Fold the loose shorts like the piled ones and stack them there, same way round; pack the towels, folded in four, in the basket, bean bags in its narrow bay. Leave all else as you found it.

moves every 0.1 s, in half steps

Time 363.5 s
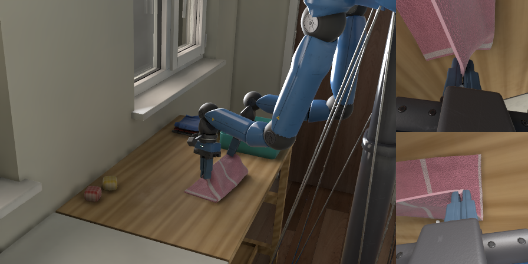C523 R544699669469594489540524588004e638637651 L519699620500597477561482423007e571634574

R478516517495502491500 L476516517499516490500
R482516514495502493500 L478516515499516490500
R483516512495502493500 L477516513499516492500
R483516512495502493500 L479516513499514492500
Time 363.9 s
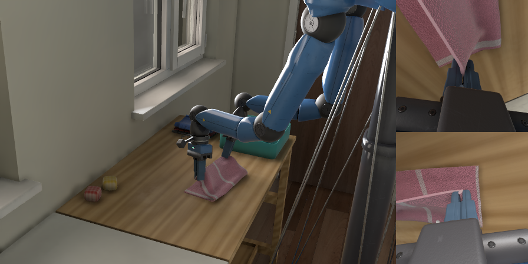C523 R540702672474596486542524587004e629637654 L514703623504597475551477417007e564630581

R483518512497502492500 L481516512501514492500
R485518512497502492500 L481516512501514492500
R487518512495502491500 L483518510501514492500
R487518510495502493500 L485518510499514492500
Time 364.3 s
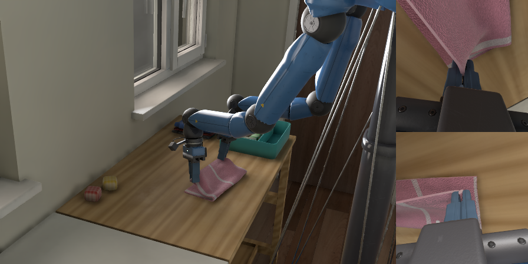C523 R536707675481597482545525586004e621636657 L510707626508596475539474412007e558626587

R491514507497502494500 L489514507499510494500
R495510505499502494500 L492508503501508496500
L498504500
hold
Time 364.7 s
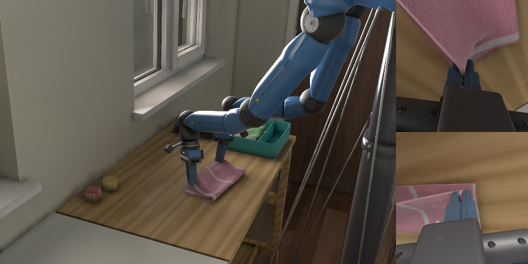C523 R535709676484597481546524585004e617635659 L508710628510596474533472410007e554623590

R502498502
hold
hold
hold
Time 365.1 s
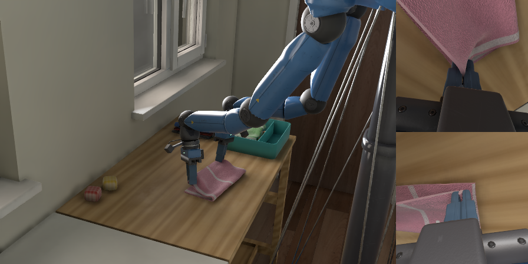C523 R535709676484597481546524585004e617635659 L508710628510596474533472410007e554623590

R498502502 L496500501
R496506502500500500516 L494500501500500500515
L494498501
R500500500500500500536 L496498501500500500535
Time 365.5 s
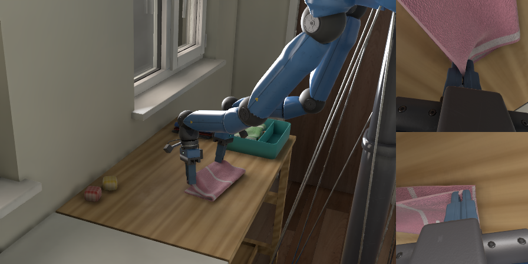C523 R534710676484597481546524585004e616635659 L507710628510596474533472410013e553622591

R504498501 L496498501
R506498501500502500540 L494496503500500500529
R507494505500502500533 L492492503
R507490509500500500523 L490490503500500500504
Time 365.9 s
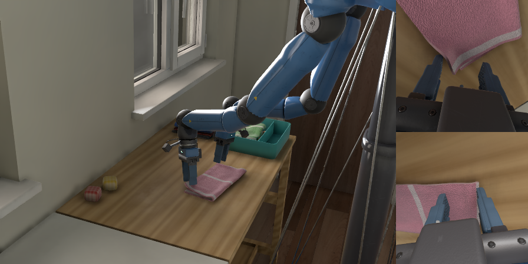C523 R535710677484597481547524585044e617635659 L506709628510596474533472410057e552622591

R505490511 L489488505
R505490511 L489486505
R505484509 L486480504
R505474505 L486472504
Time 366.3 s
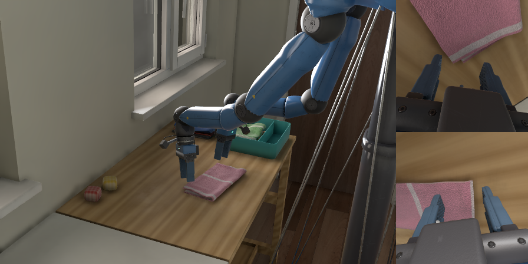C523 R536707680484597481546524585060e618635659 L503706629510596474533472410060e550620592

R502464502 L489460505
R500454500 L490452503
R498452496 L492450501
R497458492 L496456501
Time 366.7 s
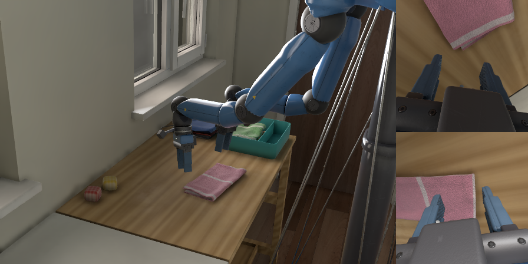C523 R537699680484597481546524585060e619636659 L501697630510596474533472410060e551621591

R497474494 L498476500
hold
hold
hold
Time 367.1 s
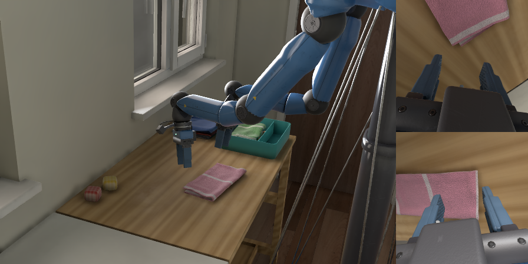C523 R536694679484597481546524585060e619636659 L500693630510596474533472410060e551621591

hold
R500500498502492502500 L496494497501494504500
R499500494502484502500 L491488491503488508503
R501500492504474501500 L484484486503482510500
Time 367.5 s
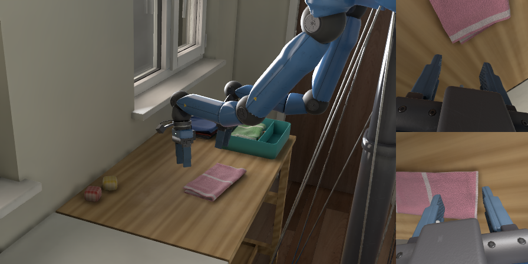C523 R536694678484597481541524588060e619636659 L499692629508597475538474411060e552622590

R499498490506466501500 L480480482503478512500
R498500488506464501500 L480478482506474513500
R498500486506464503500 L477478481506474513504
R500500488506464503500 L477478481503474512500
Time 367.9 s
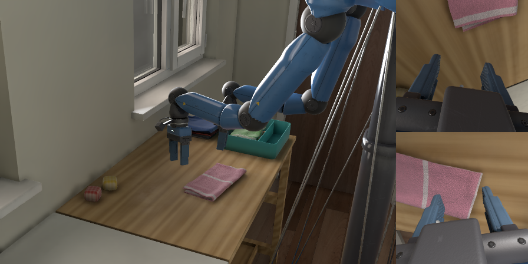C523 R536694676488598482516520597060e618635659 L494687625503598480556482419064e553625585

R500500488506464503500 L478478483504474514500
R498500488506464501500 L478478483504474514500
R498500488506464501503 L478478483504474514500
R498500486504464503500 L476476483506474513500
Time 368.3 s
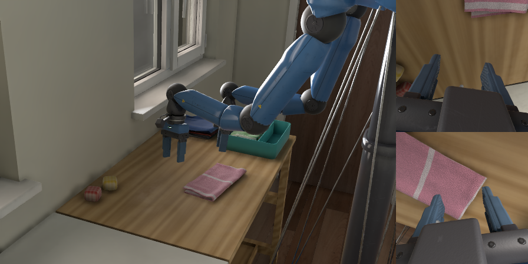C523 R536695673491598484488515598060e617635658 L489682622497598483572491432064e554626582

R498500486504464503500 L476476483506474513503
R498500488506466501500 L478476485503474512500
R498500488506466501500 L478478485503476512504
R498500486506464503500 L476476485504476514500
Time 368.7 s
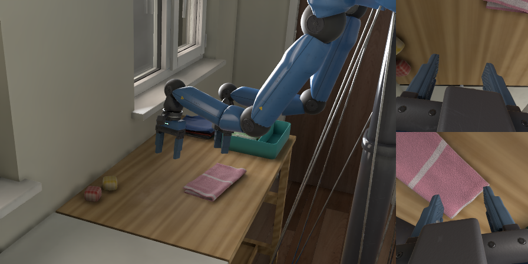C523 R535695670493599486462511592063e616635657 L484677618490598486585501447068e554627580

R498500486506464503500 L476476485504474514500
R498500486504464503500 L476476485506474513500
R498500486504464501500 L476476485506474513500
R498502484504464501500 L478474487505474511500
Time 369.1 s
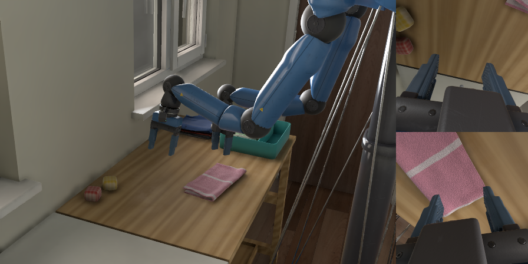C523 R535695668495599488440506580063e616635657 L479672615484598487592510463068e554627578

R498502484504464501500 L476474489507474509504
R498502484504464501500 L476476489509474507500
R498504482504464501500 L478476489510474503505
R498504482504464503500 L478474489512474502500
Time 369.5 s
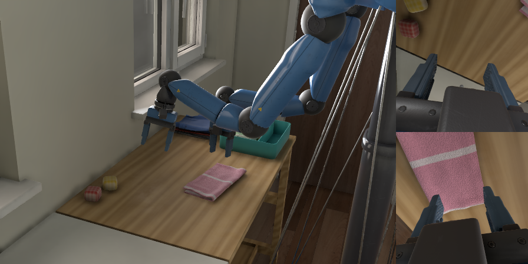C523 R534696664497599490420503560063e615635656 L474667612480597489597518483073e552627577

R498504484502464504500 L478474489512474502500
R498504484502464502500 L478474489512474502500
R498506484504464501500 L476474489512472502500
R498506484504464501500 L477476491512472502503
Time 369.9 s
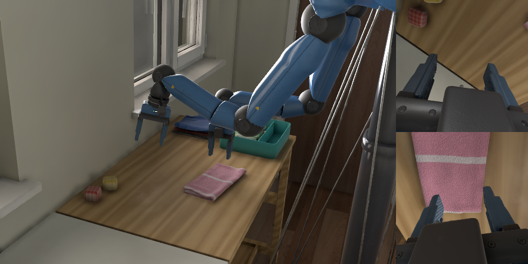C523 R534697660497600492405500533063e614635655 L469661610480598495598520508073e548625576

R498506484504464501500 L477476491512474500500
R498504484504464501500 L477474491514474502500
R498506484504464501500 L477472491512474502500
R498506486502464502500 L477474491512474502500
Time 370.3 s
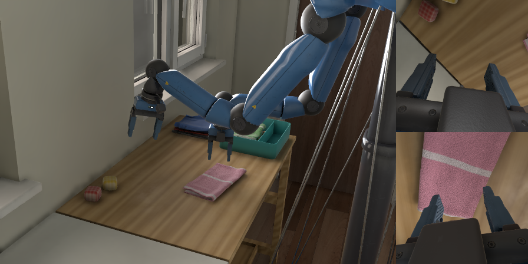C523 R533698657498600495400498505063e614635654 L463655608479598501593520530076e544623575

R498506486502464502500 L477474493512474502500
R498506486502464502500 L475472493512474502503
R498508486502464500500 L475472493512474502500
R498508486502464500500 L475474493512474502500
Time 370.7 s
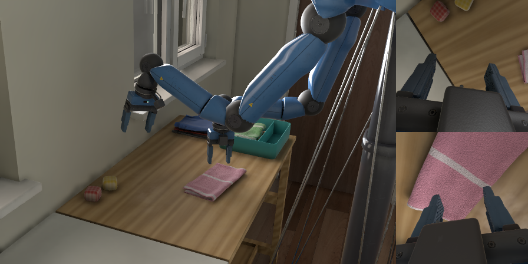C523 R533700654499600496403498477063e613634653 L458649606477597506585517550076e540621575

R498508486502464500500 L473474493512474502504
R498510488502462500500 L475472493514474502500
R498510488502462502500 L475472493514474502500
R500510488500464502500 L475472493512474502500
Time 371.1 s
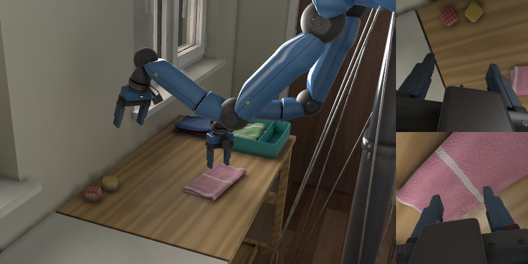C523 R532702651499600498413498450063e612634652 L452643605474596511573513567080e537619574

R500510488502464500500 L475472495512474500500
R498510488502464500500 L473472495512474502500
R498512488502464500500 L473472495512474502504
R498514488502464500500 L473472495512474502500
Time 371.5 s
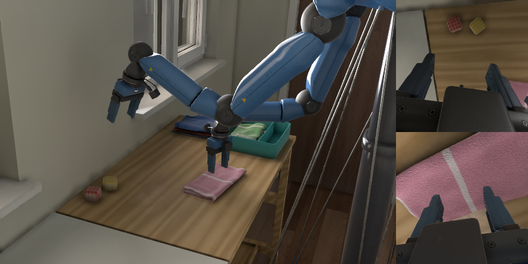C523 R532704648500600499428499431063e611634651 L447638604470595513560507580080e533616573

R498512488502466500500 L473470495512474502500
R499508492500472500500 L479478497510478501500
R499506494500480502500 L486484498506486501500
R499504496500490502500 L494490499504492501500
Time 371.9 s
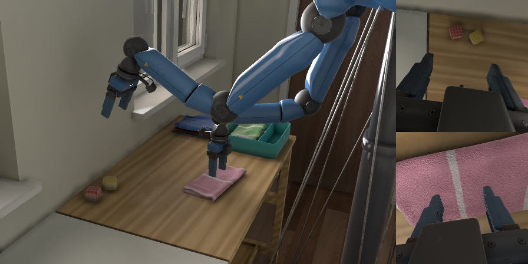C523 R532707646500600500448500415063e610634651 L441632603466593516544500590084e530614573

hold
hold
hold
R500508500
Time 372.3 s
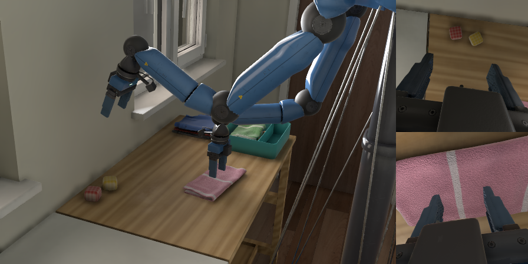C523 R532707646499600500449500414063e610634651 L441632603466593516542500591084e530614573

R500518500 L500500500
R500524500
R500524500
R498520500
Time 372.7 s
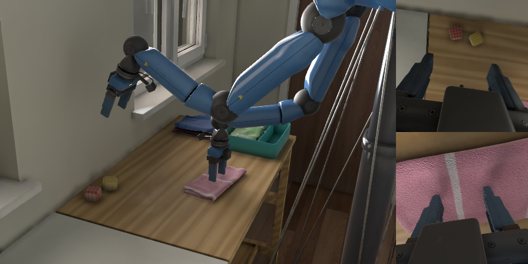C523 R532712646500600500449500414063e609633651 L441632603466593516542500591084e530614573

R498516500
R500512500
R502508500
R500504500500500500497
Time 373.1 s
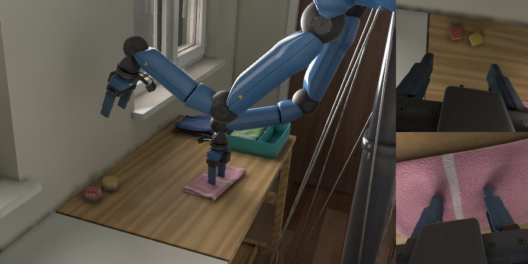C523 R531715646500600500449500414063e608633651 L441632603466593516542500591084e530614573

R500502500500500500496
R502500500500500500509
hold
hold
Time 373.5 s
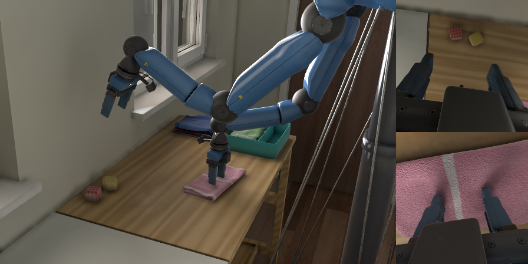C523 R531715646500600500449500414059e608633651 L441632603466593516542500591084e530614573

R500502500
hold
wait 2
R500502500
R500504500
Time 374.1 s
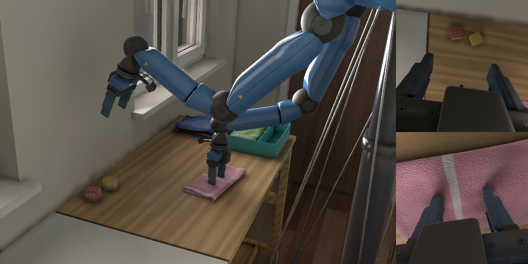C523 R531715646500600500449500414062e608633651 L441632603466593516542500591084e530614573

R500504500
R500504500
R500506500
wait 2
R500504500500500500490
R500506500500500500490
R500506500500500500490
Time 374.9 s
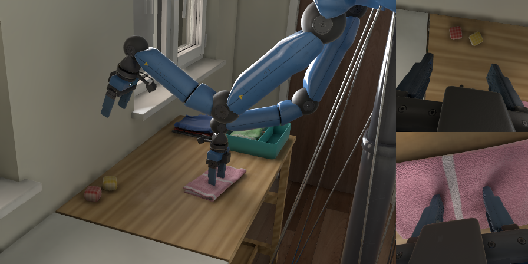C523 R531715646500600500449500414062e608633651 L441632603466593516542500591084e530614573

hold
R502506500500500498497
hold
hold
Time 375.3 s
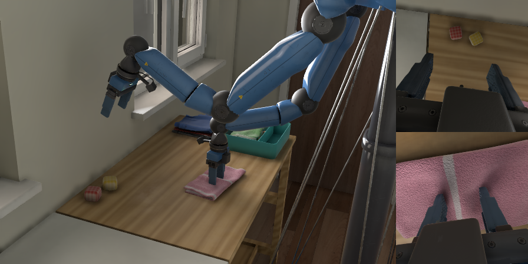C523 R531715646500600500449500414049e607633651 L441632603466593516542500591084e530614573

hold
R502506500500500500490
R502506502500500500490
R502506502500500500497
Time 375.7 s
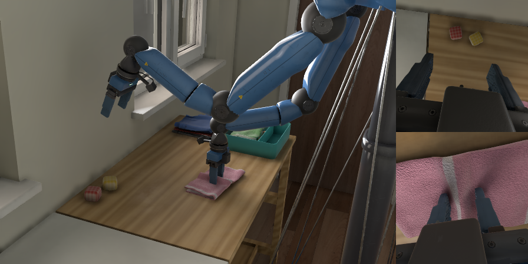C523 R531715646500600500449500414040e607633651 L441632603466593516542500591084e530614573

hold
R502506500500500500490
R502506500500500500490
R502506500500500500497
hold
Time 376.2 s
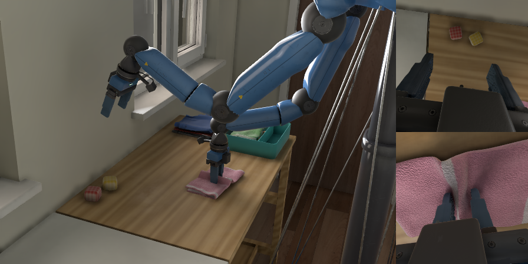C523 R531715646499600500449500414028e608633651 L441632603466593516542500591084e530614573

hold
hold
R502506500500500498490
R502506500500500498490
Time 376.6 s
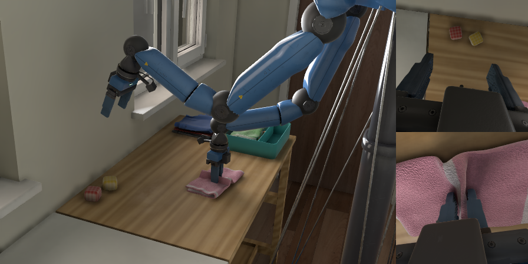C523 R531715646499600500449500414016e607633651 L441632603466593516542500591084e530614573

R502506500500500500495
hold
R502508502500500498494
R502508502500500498494
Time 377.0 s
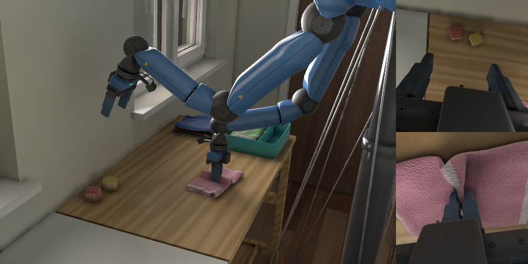C523 R531716646500600500449500414009e607633651 L441632603466593516542500591084e530614573

hold
hold
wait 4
R502502502 L500496500
R502488502e500482500 L500484500e500482500
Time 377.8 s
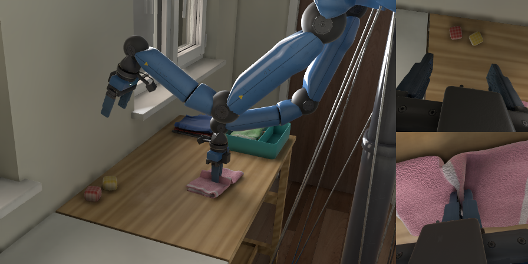C523 R531715646500600500449500414009e607633651 L441632603466593516542500591084e529614573

R502472500e500464500 L498466500e500464500
R500456500e500456500 L500452500e498454500
R500450500e502458500 L502450500e498456502
R502450500e502460500 L502452500e498456502
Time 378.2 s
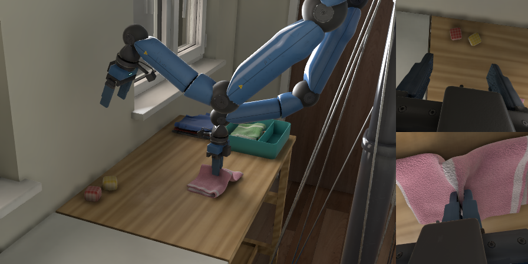C523 R531707646500600500449500414008e608625651 L441622603466593516542500591084e529605573

R502462500e500460500 L502462500e502460500
R500478500e496464501 L500478500e504470499
hold
hold
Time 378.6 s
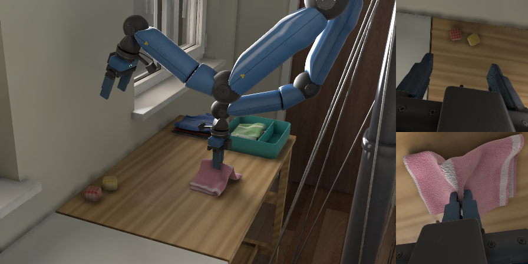C523 R532701646500600500449500414008e607618651 L441617603466593516542500591084e530599573

hold
hold
hold
hold
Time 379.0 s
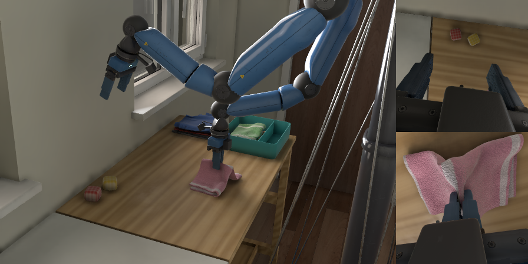C523 R531701646500600500449500414008e607618651 L441617603466593516542500591084e530599573

R500486500
R500474500
R500462500
R500452500500498500500
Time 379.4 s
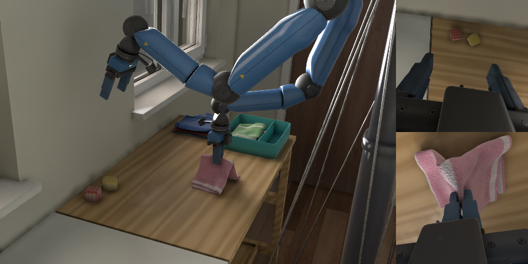C523 R531695646500600500449500414008e609618651 L441617603466593516542500591084e530599573

R500448500
R500448502
R498450502500502500500
R497454504
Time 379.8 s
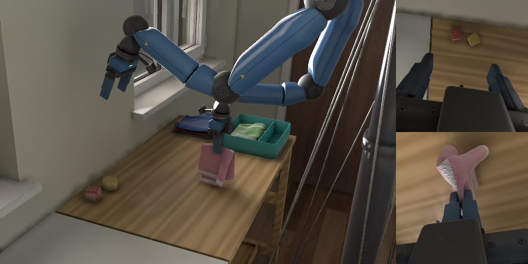C523 R531684646499600500449500414008e611619651 L441617603466593516542500591084e530599573

R493456509500504500500
R488456514500506500500
R482456520
R479458525502504498500
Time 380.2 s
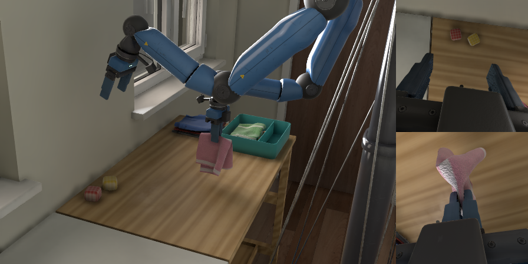C523 R528674650499600500446499416008e609618652 L441617603466593516542500591084e530599573

R475460529502506498500
R474462532500506500500
R477468527500504500500
R484478520500504500500
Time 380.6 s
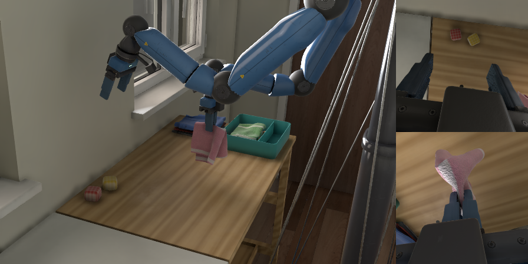C523 R523666656500600500443500418008e603616653 L441617603466593516542500591084e530599573

R493490511
hold
hold
hold
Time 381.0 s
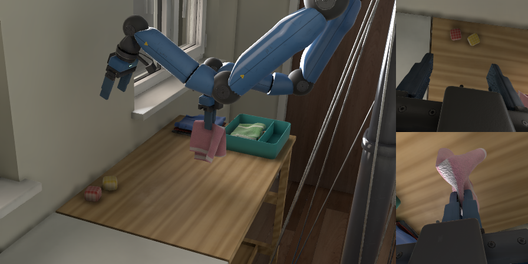C523 R522666657500600500443500418008e602616654 L441617603466593516542500591084e530599573

hold
hold
R500498500
hold
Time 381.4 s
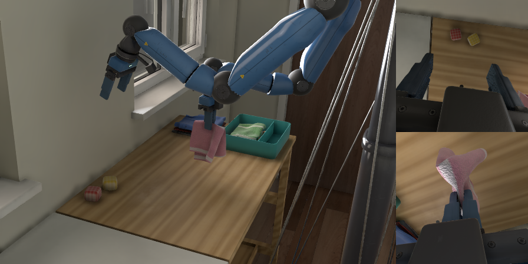C523 R522666657500600500443500418008e602616654 L441617603466593516542500591084e530599573

hold
hold
hold
hold
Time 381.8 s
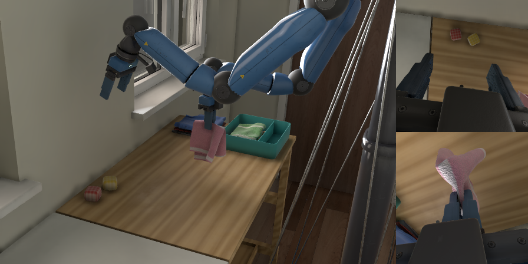C523 R522666657500600500443500418008e602616654 L441617603466593516542500591084e530599573

hold
hold
R501498508500508500500
R500494516500516500500
R499490526500526500500
